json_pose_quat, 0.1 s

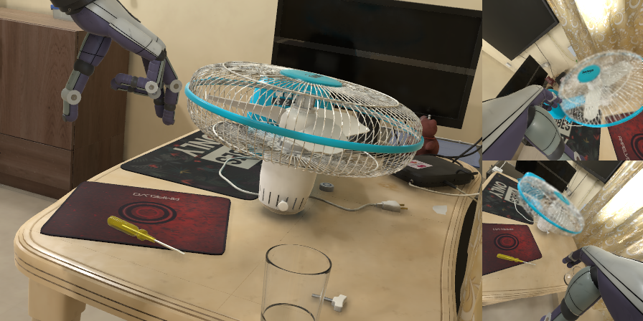R 427 -422 240, -3 2 -100, 99 11 -3, 93, tips 15 -10 122, 24 103 119, 6 105 123, -9 32 79, -18 33 71. L 604 -63 382, 0 0 -100, -100 0 0, 93, tips 15 10 122, 21 -103 119, 4 -105 123, -13 -106 119, -28 -102 98. Camera 267 -1095 402, 41 86 -29, 91 -40 12
{"right": {"position": [0.427, -0.422, 0.240], "rotation": [0.020, -0.668, -0.744, 0.001], "gripper": 0.093, "thumb": [0.015, -0.010, 0.122], "index": [0.024, 0.103, 0.119], "middle": [0.006, 0.105, 0.123], "ring": [-0.009, 0.032, 0.079], "little": [-0.018, 0.033, 0.071]}, "left": {"position": [0.604, -0.063, 0.382], "rotation": [0.000, -0.707, 0.707, 0.000], "gripper": 0.093, "thumb": [0.015, 0.010, 0.122], "index": [0.021, -0.103, 0.119], "middle": [0.004, -0.105, 0.123], "ring": [-0.013, -0.106, 0.119], "little": [-0.028, -0.102, 0.098]}}

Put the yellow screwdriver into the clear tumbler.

{"right": {"position": [0.447, -0.395, 0.201], "rotation": [0.020, -0.641, -0.767, 0.002], "middle": [0.005, 0.105, 0.123], "ring": [-0.009, 0.032, 0.078]}, "left": {"rotation": [0.000, -0.707, 0.707, 0.001]}}
